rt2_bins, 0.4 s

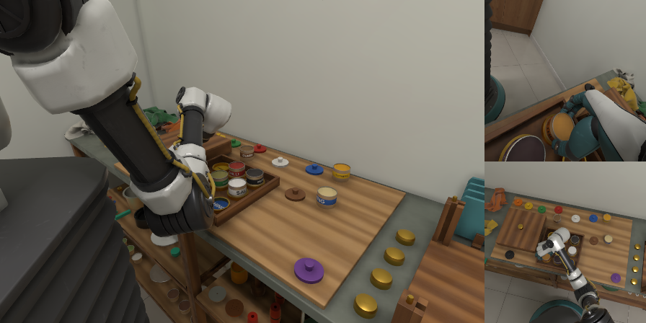R 440 -190 58, 0 0 -100, 25 97 0, 43, tips 15 16 124, 24 74 125, 6 73 125, -10 43 56, -22 42 51. Base. Camera -259 -351 456, 89 -1 -45, -3 -100 -3

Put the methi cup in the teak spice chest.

0 128 128 131 128 128 128 123 127 108 131 129 140 129 128 140 130 128 128 128 128 128 128 128 128 128
